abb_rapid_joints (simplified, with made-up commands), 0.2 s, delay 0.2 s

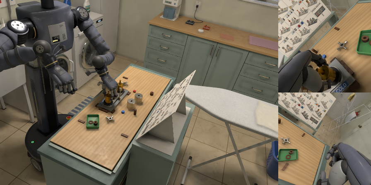R joints 63 68 -47 121 -115 83 -139, 507 -294 1123, 0 0 -100, 100 9 0, 21, tips 16 22 107, 17 71 108, 6 44 74, -10 40 66, -22 38 59. L joints 39 13 -55 105 10 -95 56, 521 8 935, 0 0 -100, -100 2 0, 34, tips 15 -22 124, 24 -71 126, 6 -71 125, -10 -40 64, -21 -39 58. Torso joints 762. Base. Camera 1193 -857 1774, -39 72 -58, 83 55 12
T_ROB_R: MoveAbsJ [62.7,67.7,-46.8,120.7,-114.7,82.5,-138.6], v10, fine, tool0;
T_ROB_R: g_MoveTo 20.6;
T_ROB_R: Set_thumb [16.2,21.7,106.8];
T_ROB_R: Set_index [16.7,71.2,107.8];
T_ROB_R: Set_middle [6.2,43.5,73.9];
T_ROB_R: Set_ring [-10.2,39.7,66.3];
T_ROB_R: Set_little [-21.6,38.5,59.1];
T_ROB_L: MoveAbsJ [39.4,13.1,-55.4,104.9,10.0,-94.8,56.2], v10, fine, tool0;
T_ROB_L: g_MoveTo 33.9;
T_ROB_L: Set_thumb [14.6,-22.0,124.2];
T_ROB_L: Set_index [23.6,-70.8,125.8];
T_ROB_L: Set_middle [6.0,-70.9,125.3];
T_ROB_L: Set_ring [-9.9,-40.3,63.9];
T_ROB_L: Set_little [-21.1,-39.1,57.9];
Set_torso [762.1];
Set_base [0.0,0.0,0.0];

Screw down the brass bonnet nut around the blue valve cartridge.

T_ROB_R: MoveAbsJ [62.7,67.9,-46.7,120.7,-114.6,82.4,-138.7], v10, fine, tool0;
T_ROB_R: g_MoveTo 20.5;
T_ROB_R: Set_index [16.6,71.2,107.7];
T_ROB_R: Set_middle [6.2,43.5,74.0];
T_ROB_R: Set_ring [-10.3,39.8,66.5];
T_ROB_R: Set_little [-20.9,38.6,58.5];
T_ROB_L: MoveAbsJ [43.6,23.1,-55.1,103.3,38.2,-73.2,19.0], v200, fine, tool0;
T_ROB_L: g_MoveTo 18.2;
T_ROB_L: Set_thumb [16.8,-44.3,119.1];
T_ROB_L: Set_index [22.4,-57.9,122.7];
T_ROB_L: Set_middle [5.7,-60.7,122.3];
T_ROB_L: Set_ring [-9.8,-40.2,59.6];
T_ROB_L: Set_little [-20.3,-39.0,54.0];
